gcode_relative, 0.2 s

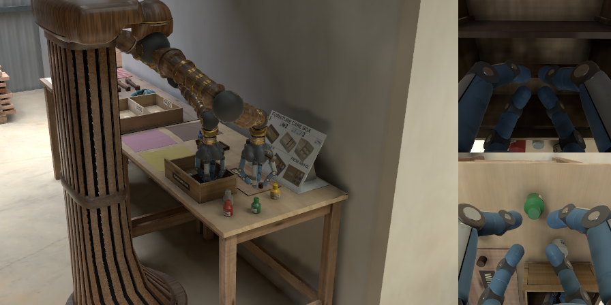R 449 -437 998, 0 0 -100, -71 71 0, 50, tips 0 -35 179, 35 0 179, 0 35 179, -35 0 179. L 379 -173 921, 0 -1 -100, 71 70 0, 21, tips 0 20 179, 20 0 178, 0 -20 179, -20 0 178. Base. Camera -843 -2199 2045, 50 77 -39, 84 -54 1

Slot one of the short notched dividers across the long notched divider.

T1 G91 G1 X0.0 Y0.0 Z0.0 A0.0 B0.0 C0.0 S50.6
T2 G91 G1 X0.4 Y0.4 Z19.9
